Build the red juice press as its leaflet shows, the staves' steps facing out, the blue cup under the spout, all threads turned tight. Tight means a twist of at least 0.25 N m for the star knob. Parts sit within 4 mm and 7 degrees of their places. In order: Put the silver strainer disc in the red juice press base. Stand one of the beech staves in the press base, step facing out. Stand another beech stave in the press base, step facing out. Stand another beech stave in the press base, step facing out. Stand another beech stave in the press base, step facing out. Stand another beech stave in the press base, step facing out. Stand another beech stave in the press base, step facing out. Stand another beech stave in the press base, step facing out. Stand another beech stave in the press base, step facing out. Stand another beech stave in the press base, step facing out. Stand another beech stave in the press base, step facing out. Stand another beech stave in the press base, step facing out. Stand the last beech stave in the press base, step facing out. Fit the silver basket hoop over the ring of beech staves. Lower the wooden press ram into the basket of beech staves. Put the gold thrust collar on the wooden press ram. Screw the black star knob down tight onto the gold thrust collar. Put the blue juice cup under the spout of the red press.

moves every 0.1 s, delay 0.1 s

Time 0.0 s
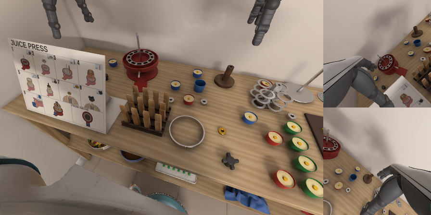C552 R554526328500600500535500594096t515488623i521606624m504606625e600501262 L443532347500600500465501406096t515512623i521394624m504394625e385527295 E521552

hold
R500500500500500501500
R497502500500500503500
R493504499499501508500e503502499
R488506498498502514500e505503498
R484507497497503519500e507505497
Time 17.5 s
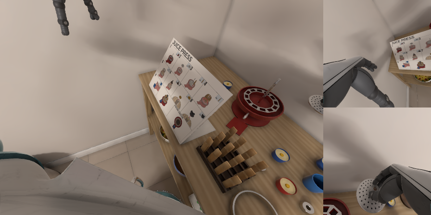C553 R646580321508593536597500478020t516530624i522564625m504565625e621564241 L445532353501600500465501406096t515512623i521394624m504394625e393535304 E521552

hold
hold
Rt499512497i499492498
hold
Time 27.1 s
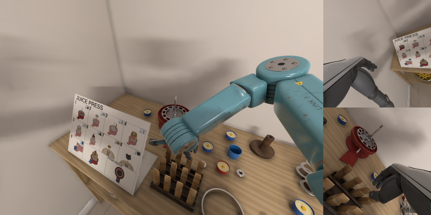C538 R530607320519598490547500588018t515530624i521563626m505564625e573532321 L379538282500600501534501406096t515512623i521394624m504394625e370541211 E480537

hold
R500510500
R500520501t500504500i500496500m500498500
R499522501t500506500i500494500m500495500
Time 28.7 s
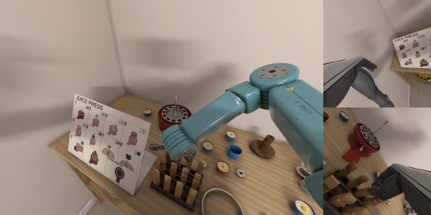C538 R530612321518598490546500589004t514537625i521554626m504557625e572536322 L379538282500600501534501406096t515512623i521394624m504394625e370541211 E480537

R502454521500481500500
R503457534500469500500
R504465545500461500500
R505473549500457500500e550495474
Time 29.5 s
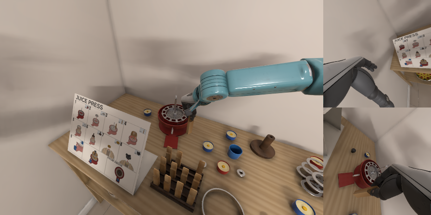C538 R532587355519598509453501588004t514537625i521554626m504557625e602524307 L379537282500600501534501406096t515512623i521394624m504394625e370541211 E480537

R506501545500466500500t503512496m500496498
R505501543500469501500
R504500541501471501500
R504500539501472500500
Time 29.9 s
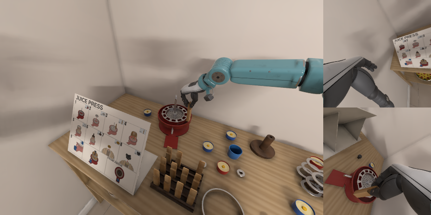C538 R534587374512598516418501557004t515537625i521554626m504557625e604527307 L379538282500600501534501406096t515512623i521394624m504394625e370541211 E480537

R504504536501473500500
R504509534501474500500
R502512524501481500500
R501512511501491500500
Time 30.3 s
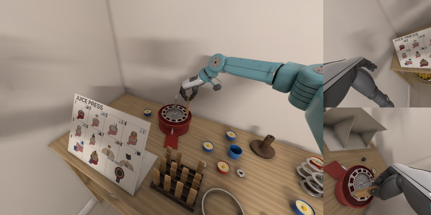C538 R536588388506598519403500526004t515537625i521554626m504557625e593534314 L379538282500600501534501406096t515512623i521394624m504394625e370541211 E480537

R501509503501497500500
hold
hold
R500501501
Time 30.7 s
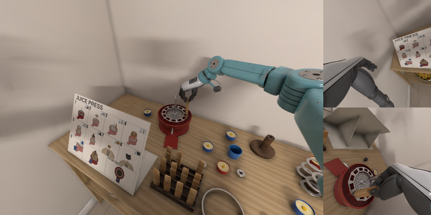C538 R535592390503598520402500518004t515537625i521554626m504557625e589537317 L379538282500600501534501406096t515512623i521394624m504394625e370541211 E480537

hold
R500500500
hold
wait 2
R500500500501504501500
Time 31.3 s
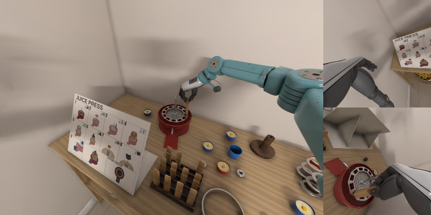C538 R536592391504598521402500518004t515537625i521554626m504557625e590537316 L379538282500600501534501406096t515512623i521394624m504394625e370541211 E480537

R499500499502510501500
R498501499502510501500
R499503500
R500506500
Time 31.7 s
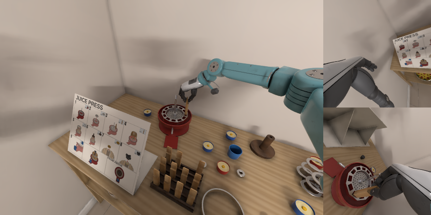C538 R535593391505597522404498528004t515537625i521554626m504557625e592536315 L379538282500600501534501406096t515512623i521394624m504394625e370541211 E480537

R500507500
R500506500
R500506500
R499506500
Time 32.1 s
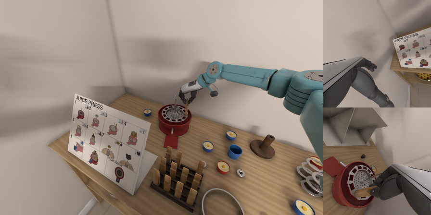C538 R535595391505597522404498528004t515537625i521554626m504557625e592537315 L379538282500600501534501406096t515512623i521394624m504394625e370541211 E480537

R499506500t502511497i500492498m500497499
R500506500t501504499i500497499m500499500
R500506500t500499500i500500499m500501500
R500504500t500499500i499501500
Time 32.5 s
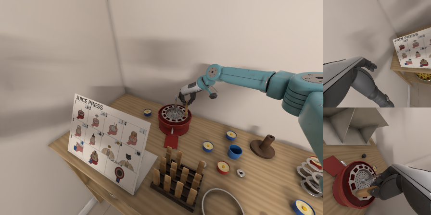C538 R535598391505597522404498528005t515536625i522555627m504557625e592539315 L379538282500600501534501406096t515512623i521394624m504394625e370541211 E480537

Rt500498500i499502500m500502500
Rt500498500i500502500m500503500
Rt500496500i500505500m500505500
Rt500495499i500508499m500506500
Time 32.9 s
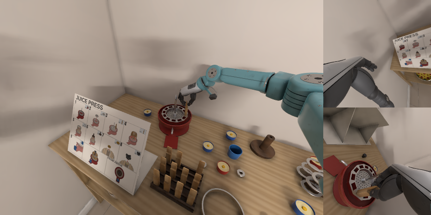C538 R535599391505597522404498528009t514534625i521556626m504559625e592539315 L379538282500600501534501406096t515512623i521394624m504394625e370541211 E480537

Rt501497499m500503500
Ri500504499
Ri500501500
R500498500
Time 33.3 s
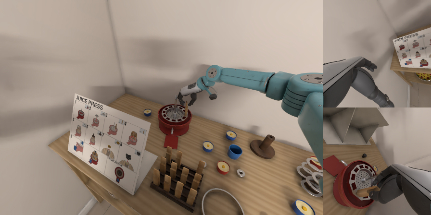C538 R535599391505597522404498528018t515530624i521564625m504564625e592539315 L379538282500600501534501406096t515512623i521394624m504394625e370541211 E480537

R500494499
R500486499
R501479490499495500500
R503474470497485500500
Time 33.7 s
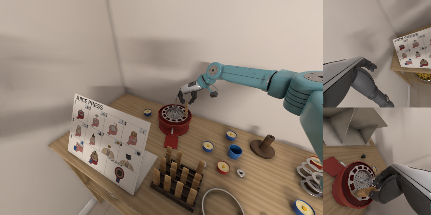C538 R535594390504597522404498527018t515530624i521564626m504563625e593538315 L379538282500600501534501406096t515512623i521394624m504394625e370541211 E480537

R505474451496476500500
R507479439495470500500e528494481
R506485434494468500500e523496484
R505492432493467499500e520498484
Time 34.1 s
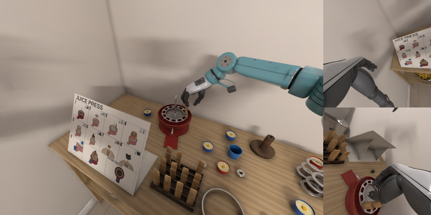C538 R537585372499598519400499498018t515530624i521564626m504563625e602535309 L379538282500600501534501406096t515512623i521394624m504394625e370541211 E480537

R506500431493467498500
R506509432494466497500
R505520435494465496500
R504530440495466496500
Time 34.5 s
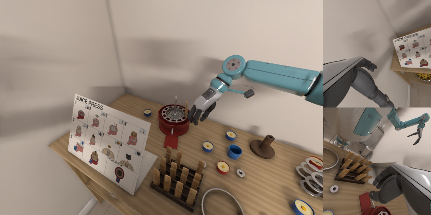C538 R539586340495600508415500447018t515530624i521564626m504563625e610536303 L379538282500600501534501406096t515512623i521394624m504394625e370541211 E480537

R504537446495468496500e500508501
R504538454496472496500
R502532465497478497500
R501524479498487498500
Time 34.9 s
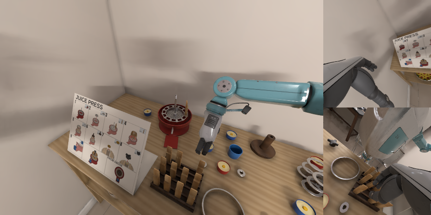C538 R541600318499600501446500416018t515530624i521564626m504563625e610539303 L379537282500600501534501406096t515512623i521394624m504394625e370540211 E480537

R501515491499494499500
R500507498
hold
hold
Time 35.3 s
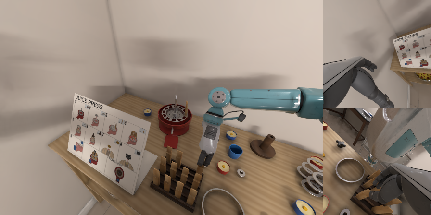C538 R541606314500600500453500412018t515530624i521564626m504563625e609541304 L379537282500600501534501406096t515512623i521394624m504394625e370540211 E480537

R500500500
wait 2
R500510500
R500520500t500502500i500496500m500497500
R500523500t500504500i500494500m500495500
R500518500i500494500
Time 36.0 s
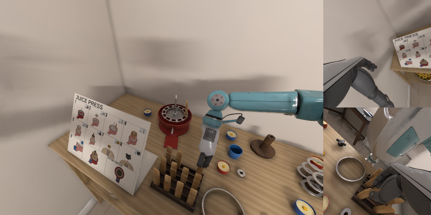C538 R541608314500600500453500412018t515530624i521563626m504563625e608542305 L379537282500600501534501406096t515512623i521394624m504394625e370540211 E480537

R500510500t500503500i500494499m500495500
Rt500503500i500494499m500495500
Rt500503500i500494500m500495500
Rt500499500i500499500m500495500
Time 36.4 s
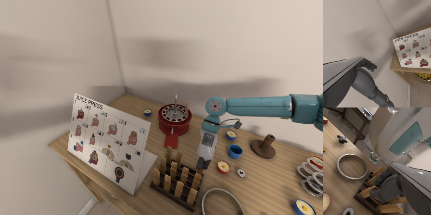C538 R541615314500600500453500412007t515534624i521556625m504557625e607544305 L379537282500600501534501406096t515512623i521394624m504394625e370540211 E480537

R500500500t500502499m500499499
Rt500506498i500498498
Rt501511497i500495498m500500499
R500495500t501511497i500494498m500498499
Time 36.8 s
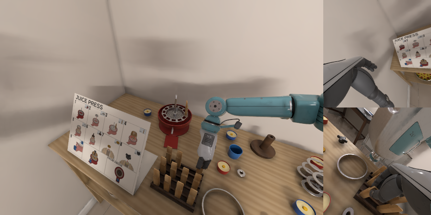C538 R541615314500600500453500412006t516534624i521555625m504555625e607544305 L379537282500600501534501406096t515512623i521394624m504394625e370540211 E480537

R500486500m500497499
R500470500500503500500i499493497m500496498e506487495
R500452500500508500500e510482491
R498440501500516500500e515482486
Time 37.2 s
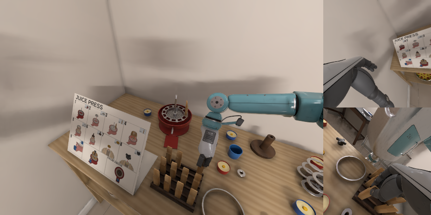C538 R541609314500600500452500412004t516536624i521555625m504555625e609542304 L379537282500600501534501406096t515512623i521394624m504394625e370541211 E480537

R496436504500526500500e518484482
R487445515500533500500
R472464532499537500500
R460482545499537500500
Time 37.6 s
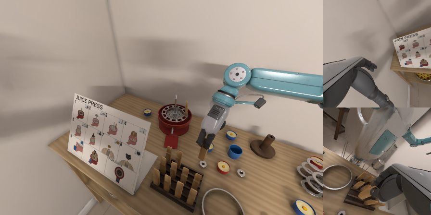C538 R540586316500600501429501429004t516536624i521554625m504555625e614535298 L379537282500600501534501406096t515512623i521394624m504394625e370540211 E480537

R455494551500536500500
R455499553501535500500e470490524
R458501554501534501500e467489523
R464501558501535501500e467489520
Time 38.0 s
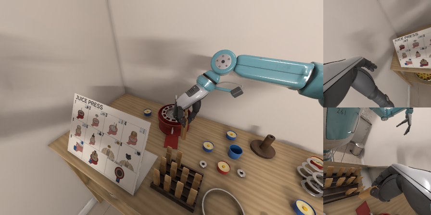C538 R521579337501600499402501481004t516536624i521554625m504555625e604531307 L379537282500600501534501406096t515512623i521394624m504394625e370541211 E480537

R473502563501536500500e466489518
R484501567501536500500
R495501568501536500500
R504501569502535500500
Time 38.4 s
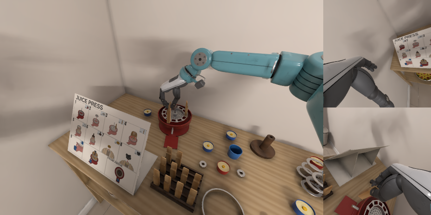C538 R509579363500600499405501532004t516536624i521554625m504555625e590527315 L379538282500600501534501406096t515512623i521394624m504394625e370541211 E480537

R509502569502534500500e467498511
R512502566501532500500e462497511
R512502560501530499500e457502509
R511505554501528499500
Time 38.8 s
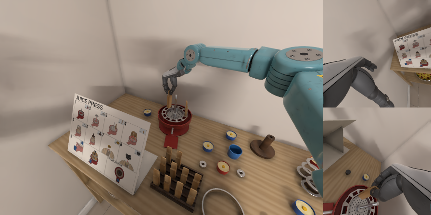C538 R512579391499600498432500573004t516536624i521554625m504555625e575526320 L379537282500600501534501406096t515512623i521394624m504394625e370541211 E480537

R507521537501525499500
R504535519501521499500t500508498
R502533508502513499500
R501522502
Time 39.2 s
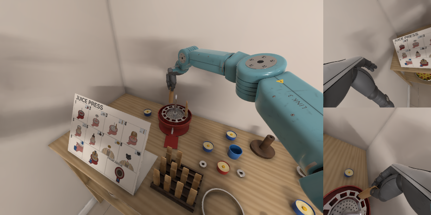C538 R515586407499600499462501593004t516536624i521554625m504555625e560532323 L379538282500600501534501406096t515512623i521394624m504394625e370541211 E480537

R501511500
R501505500500500499500
hold
hold
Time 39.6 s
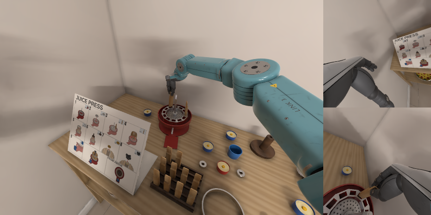C538 R515592408500600500466500594004t515536624i521554625m504555625e560534323 L379538282500600501534501406096t515512623i521394624m504394625e370541211 E480537

hold
R499501501
R498502502499502499500
R498503501498503498500
